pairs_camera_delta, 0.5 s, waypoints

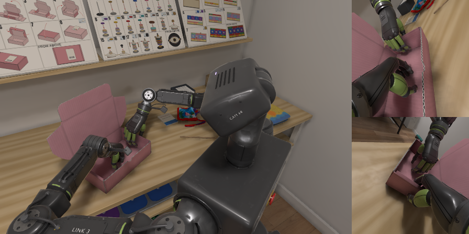R -175 114 1038, -3 82 57, -58 45 -68, 6, tips 15 49 121, 21 70 125, 4 71 124, -13 72 122, -27 74 109. L -242 199 930, -3 82 57, -14 56 -82, 33, tips 15 -22 124, 22 -71 125, 4 -71 125, -13 -71 121, -27 -73 109. Base. Camera 1466, 2 -82 -57

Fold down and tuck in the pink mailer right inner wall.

R: position x=+0 y=-3 z=+0 rotation rx=-0.3 ry=-0.4 rz=+0.3 grip=-6 thumb thumb_x=+6 thumb_y=+29 thumb_z=-16 index index_x=+0 index_y=-17 index_z=-5 middle middle_x=+0 middle_y=-7 middle_z=-2 ring ring_x=+0 ring_y=-8 ring_z=-2 little little_x=+0 little_y=-3 little_z=+0 | L: position x=+0 y=+13 z=+6 rotation rx=+0.0 ry=+0.7 rz=+0.3 grip=-15 thumb thumb_x=+1 thumb_y=-8 thumb_z=-1 index index_x=+0 index_y=+0 index_z=-1 middle middle_x=+0 middle_y=+1 middle_z=+0 ring ring_x=+0 ring_y=-1 ring_z=+0 little little_x=+0 little_y=+0 little_z=+0 | base forward=+0 left=+0 turn_left=+0.0
